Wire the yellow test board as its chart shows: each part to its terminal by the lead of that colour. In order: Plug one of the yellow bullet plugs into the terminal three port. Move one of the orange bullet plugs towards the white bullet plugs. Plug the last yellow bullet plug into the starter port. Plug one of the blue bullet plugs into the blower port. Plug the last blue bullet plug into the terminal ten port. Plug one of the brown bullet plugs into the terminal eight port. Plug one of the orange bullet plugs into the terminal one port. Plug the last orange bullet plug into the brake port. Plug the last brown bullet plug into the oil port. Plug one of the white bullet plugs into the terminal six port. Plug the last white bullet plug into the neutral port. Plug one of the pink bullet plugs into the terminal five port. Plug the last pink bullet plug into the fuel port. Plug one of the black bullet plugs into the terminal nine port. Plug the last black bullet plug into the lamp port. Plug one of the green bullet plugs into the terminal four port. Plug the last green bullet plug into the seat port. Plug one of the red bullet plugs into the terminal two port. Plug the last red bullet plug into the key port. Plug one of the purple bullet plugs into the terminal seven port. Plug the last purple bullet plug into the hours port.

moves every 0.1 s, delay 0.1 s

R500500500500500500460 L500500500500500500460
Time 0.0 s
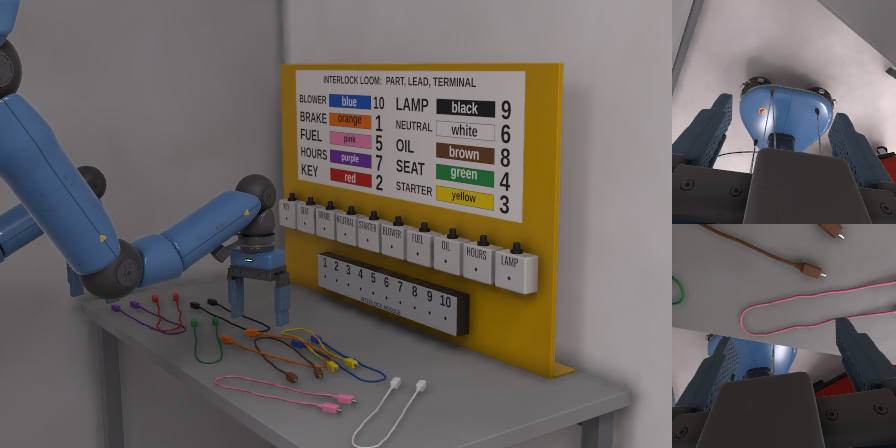C511 R463623648501600500583500445094e411584591 L376623691500600500583500445094e318588641

R497499496500500500460 L496498500501500499460
R492497489501499499460 L489496500504501496460
R484497476504497497500 L474497499506502495500
R474497462507496496460 L455498497506503495500
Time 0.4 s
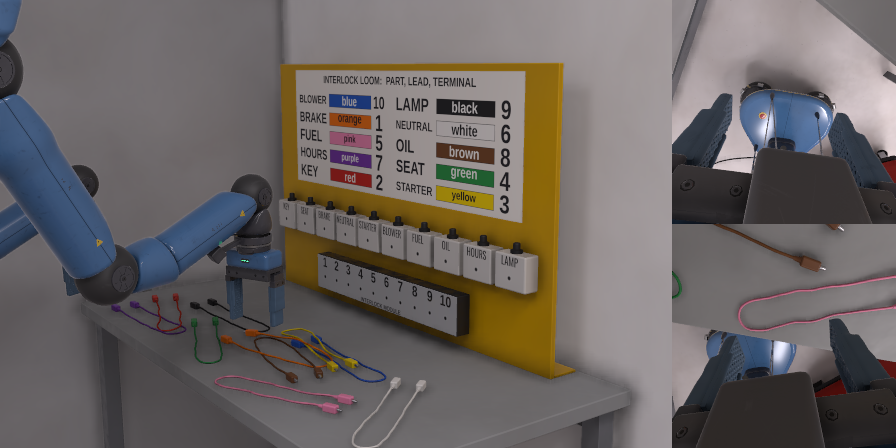C511 R461622645502600502584499446076e409585589 L372622692504600504583499444088e316590639

R466498452509494495460 L443499496506504496460
R463499448509492495470 L438499495505505498460
R463500448508492496500 L437499495504506498473
R466501451508493497500 L439500496505506497500
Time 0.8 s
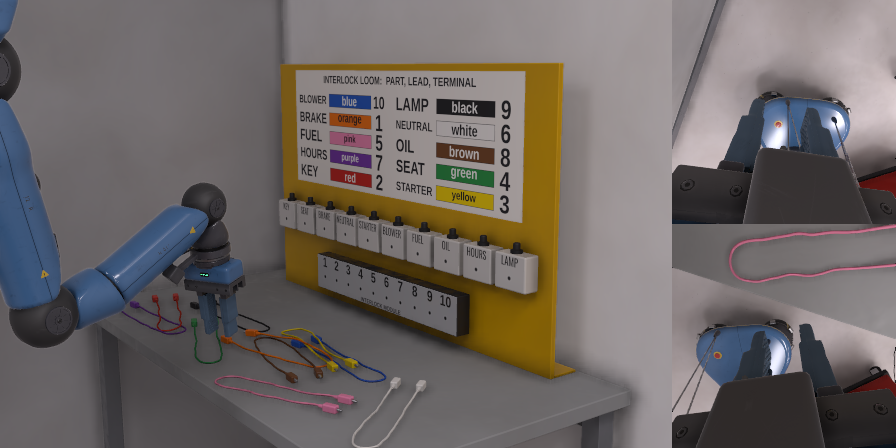C511 R447621624508598515589500454024e391595568 L347621690510599512579499438030e299596627

R473501461506495498500 L441501497505506497500
R482501474503498499500 L443501497505505497500
R490501486501499499500 L453501498504503497500
R497501495 L468501499502502499500
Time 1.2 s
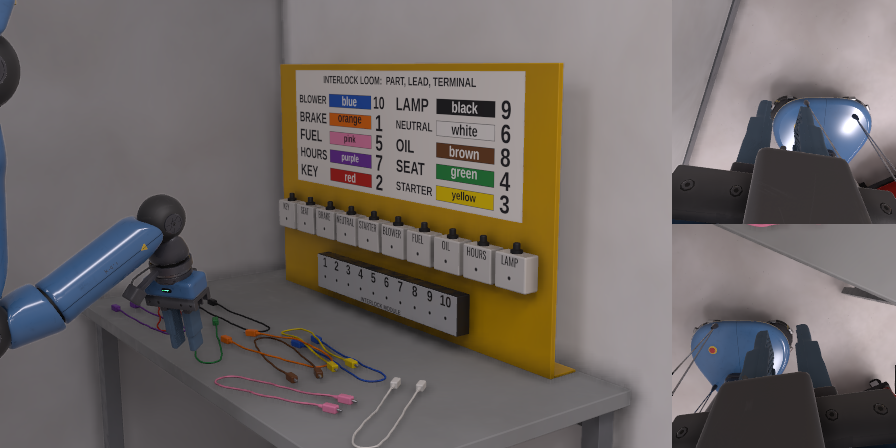C511 R436621609510597524592500460024e373596551 L321621688517597518573500432025e287597611

R501501499 L483501500
hold
hold
hold
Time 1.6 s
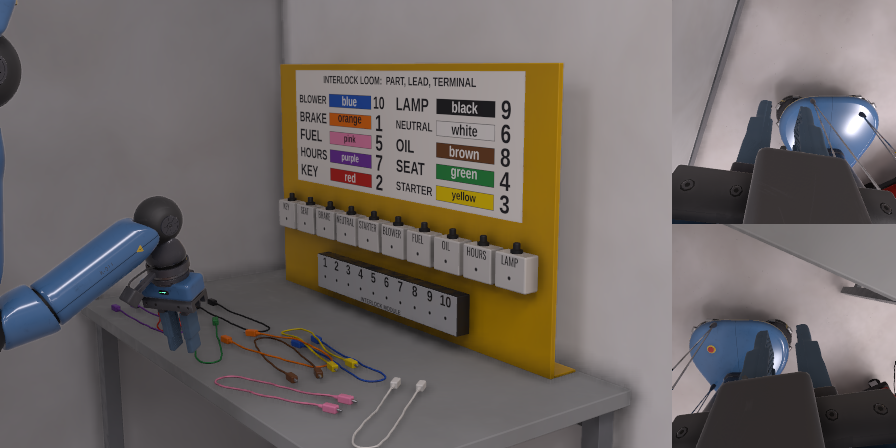C511 R436622608510597524592500460024e371596550 L315622688518597518572500431025e287596606

R499499500 L499500500
B501501499
B504502497
B509505495
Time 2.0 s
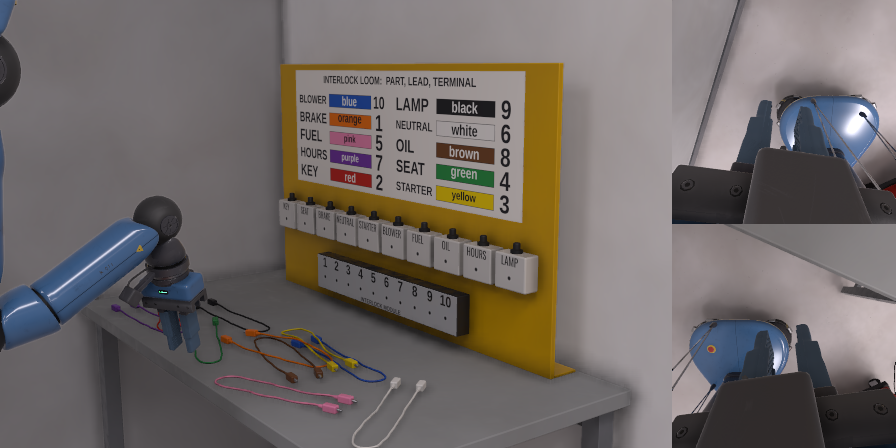C511 R436622608511597524592500460024e371596550 L315622688518597519572500431025e287596606

B514507492
B518509490
B521511487
B525513485
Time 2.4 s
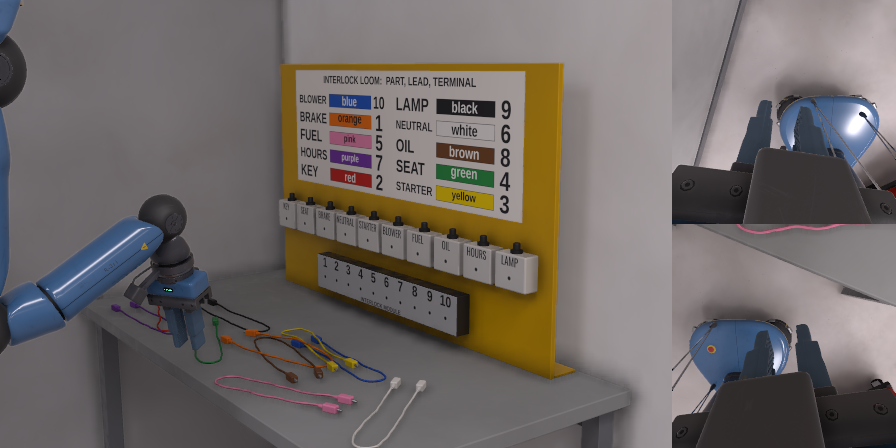C511 R438622612511597523591500457024e371596555 L319622696518597518570500429025e288596613

B529515483
L500500500 B531517481
B534518479
B537519477
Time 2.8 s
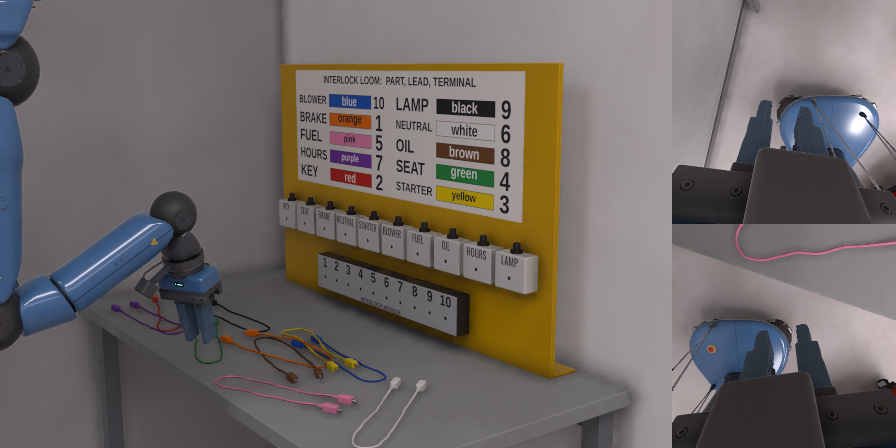C511 R441622620512597523588500452024e372596567 L328622710519597517566500425025e292596629

B539520476
B540520476
B542521475
B543522474
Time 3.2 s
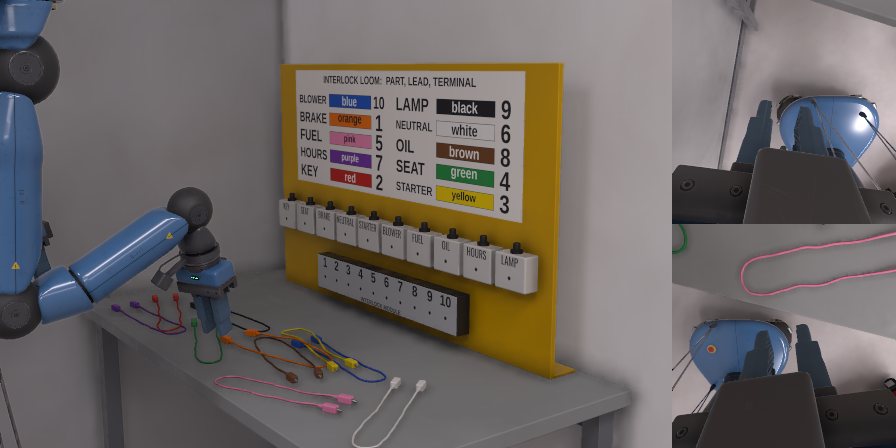C511 R447622631514597522584500446024e374596582 L341622729520597515561500420025e299596650

B543522474
B543521474
B542521475
B540521476
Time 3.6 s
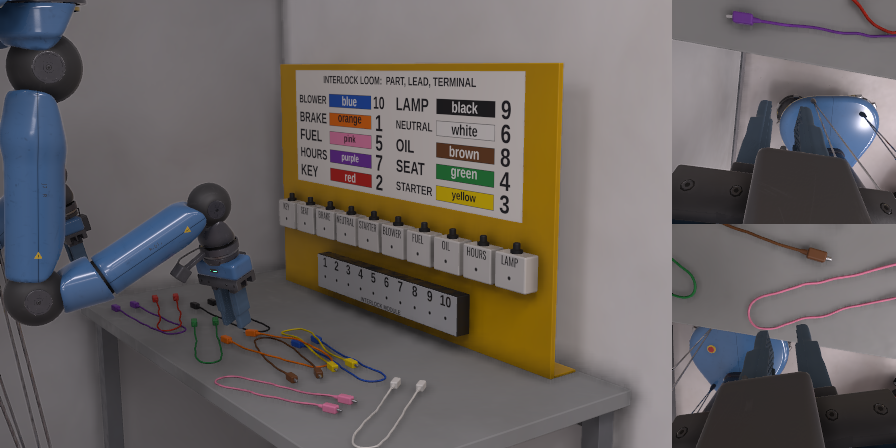C511 R455622642516597520580500439024e378596599 L357622749521597514554500416025e309596673

B539520476
B538519477
B535518479
B532517480
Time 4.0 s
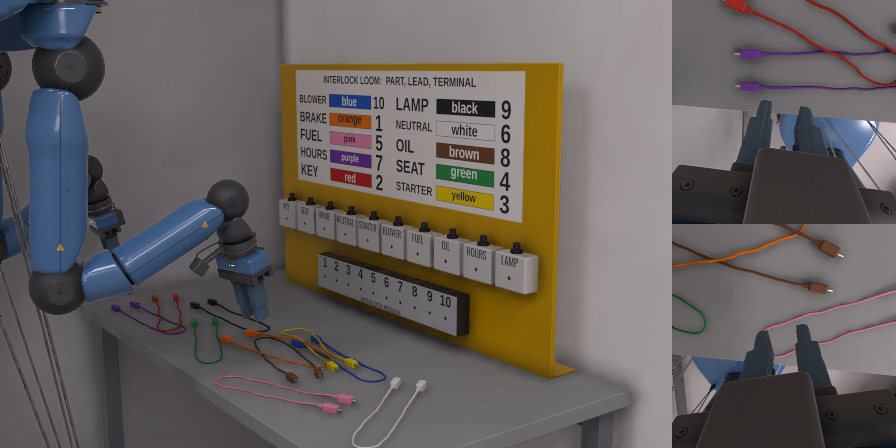C511 R462622652517597519575500434024e383596615 L372622765522597512548500412025e319596693

B529516482
B526514484
B523511487
B519509489
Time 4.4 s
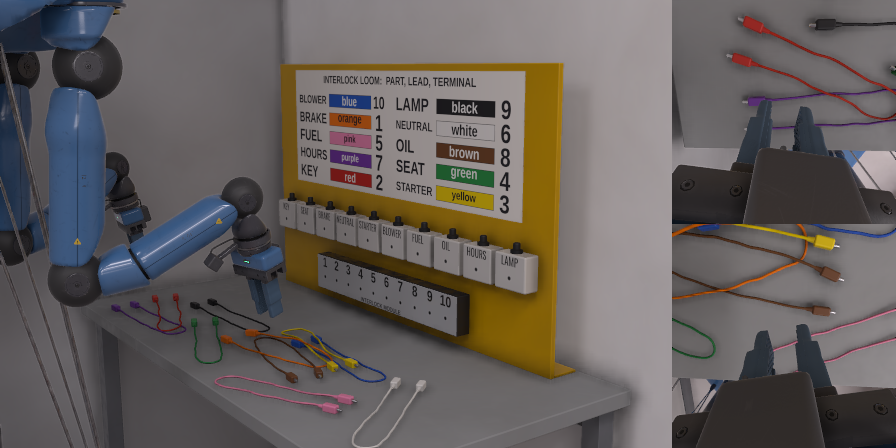C511 R468622659518597518571500430024e387596626 L384622777523597511543500410025e327596708

B514508491
B510506493
B506503496
hold
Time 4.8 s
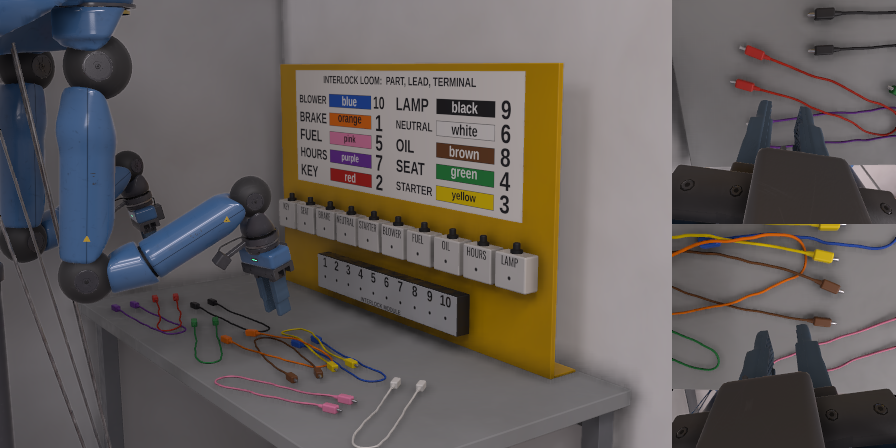C511 R471622662518597518570500428024e389596632 L391622781523597510541500409025e332596716

hold
hold
hold
hold
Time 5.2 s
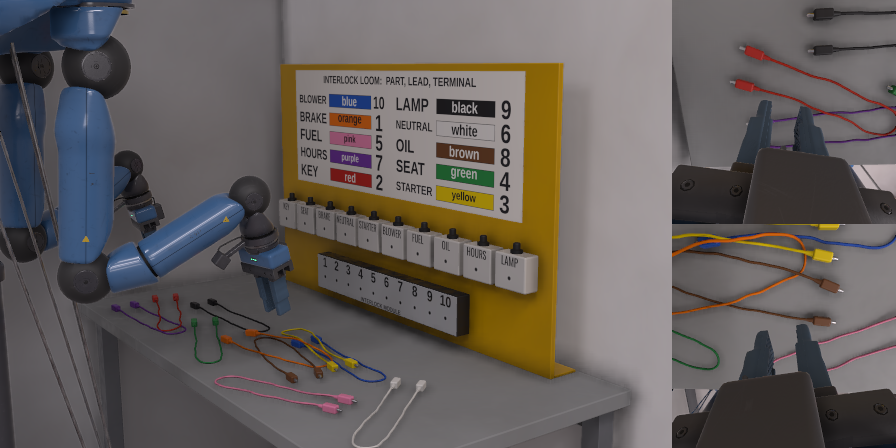C511 R471622661519597518569500428024e389596632 L390622781523597510541500409025e333596716

hold
R507499502501504499500
R515499503501510498500
R524502505502520497500
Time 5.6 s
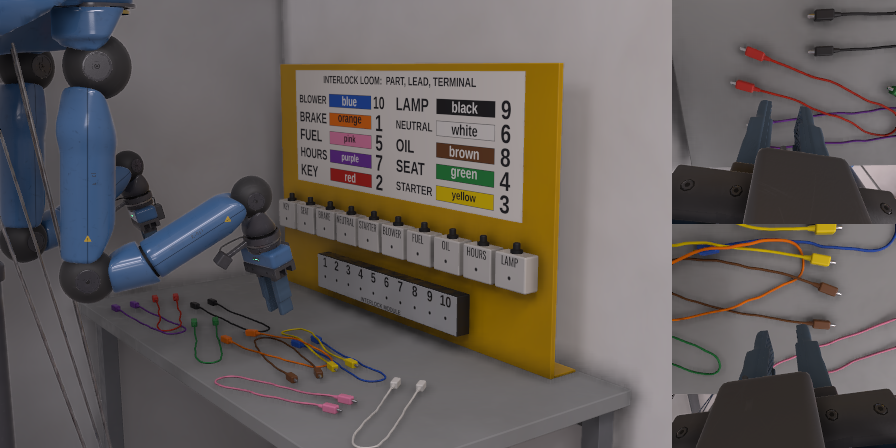C511 R473621662520596518566500425024e390596633 L390622781523597510541500409025e333596716

R532505507504529495500
R534506507503535492500
R532505505502538491500
R529504504501538491500
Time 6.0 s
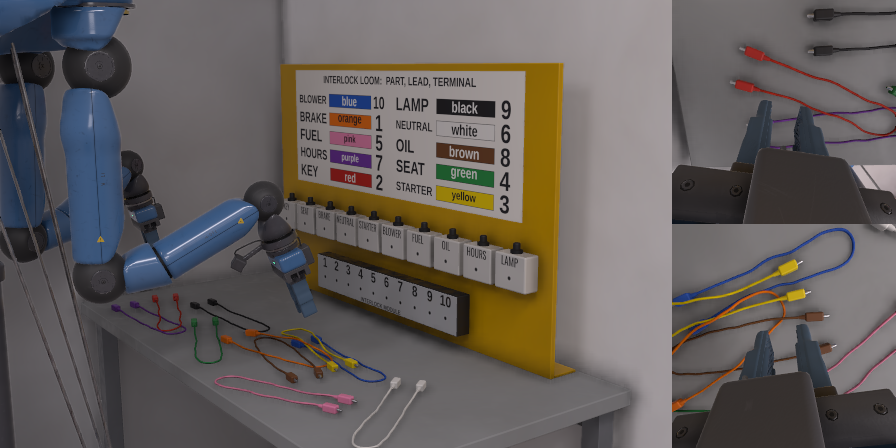C511 R487624664535593509526499403024e395597634 L390622781523597510541500409025e333596716

R527504503500538491500
R526504502499538491500
R526505502498538491500
R525508502497539492500
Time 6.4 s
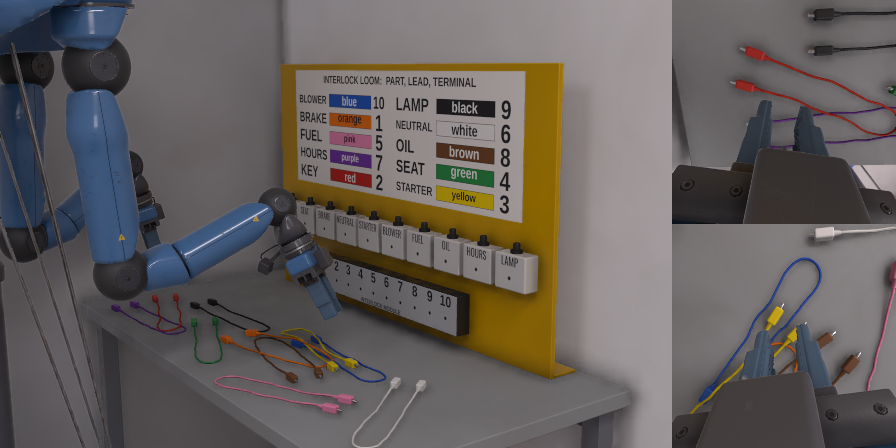C511 R499626666546587484468499405024e404597637 L390622781523597510541500409025e333596716

R523513502496538493500
R515523500495535493500
R505531498494531494500
R500529498496520497500
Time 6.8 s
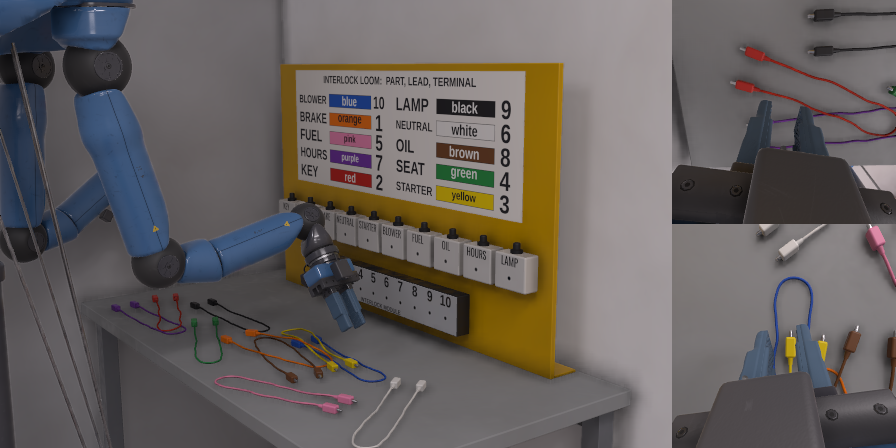C511 R507634666538580454423500436024e418594647 L391622781523597510541500409025e333596716

R499521498499508499500
R499512499
hold
R499500500
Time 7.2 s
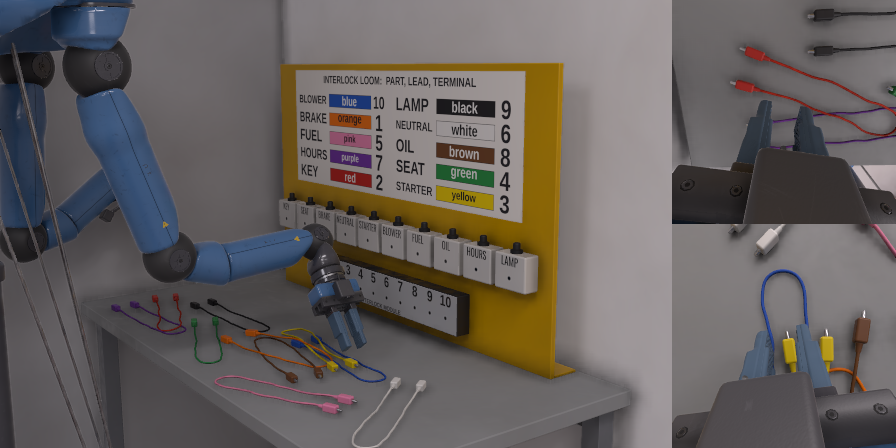C511 R507642666533578448416500447024e423592651 L390622781523597510541500409025e333596716

hold
hold
R498501503
R496504505
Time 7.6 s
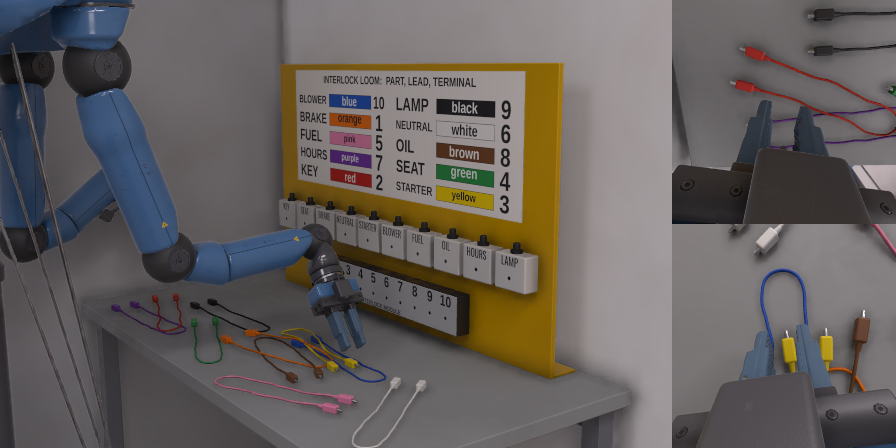C511 R507642666533579448416500446024e422592651 L390622781523597510541500409025e333596716

R495510505
R496515504
R498515503
R500510501
